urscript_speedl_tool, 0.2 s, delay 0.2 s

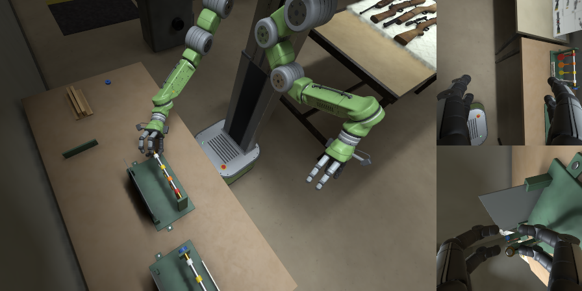R -178 826 418, -11 17 -98, 23 96 14, 28, tips 19 -22 131, 18 22 131, -18 22 131, -18 -22 131. L 453 688 300, -17 86 -48, -79 -41 -46, 126, tips 18 74 147, 18 -74 147, -18 -74 147, -18 74 147. Base. Camera 948, 10 86 50, 99 -12 0

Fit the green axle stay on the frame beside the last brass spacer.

speedl(in_tool([0.012, -0.001, -0.015, 0.00, 0.00, 0.00]), a=5) # right
rq_move(199) # right
set_thumb([0.000, 0.000, 0.000]) # right
set_index([0.000, 0.000, 0.000]) # right
set_middle([0.000, 0.000, 0.000]) # right
set_ring([0.000, 0.000, 0.000]) # right
speedl(in_tool([0.000, 0.000, 0.000, 0.00, 0.00, 0.00]), a=5) # left
rq_move(0) # left
set_thumb([0.000, 0.000, 0.000]) # left
set_index([0.000, 0.000, 0.000]) # left
set_middle([0.000, 0.000, 0.000]) # left
set_ring([0.000, 0.000, 0.000]) # left
set_base([0.000, 0.000, 0.00])
